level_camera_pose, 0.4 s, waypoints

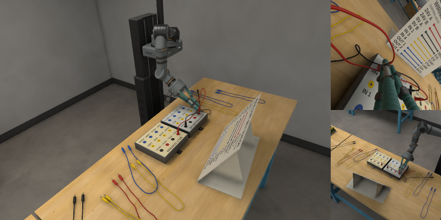R 150 745 1116, 68 54 -50, 44 -84 -31, 13. Base. Camera 832, -3 56 83, 100 5 0
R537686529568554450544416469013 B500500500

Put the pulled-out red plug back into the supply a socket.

R537689529568554450543416469000
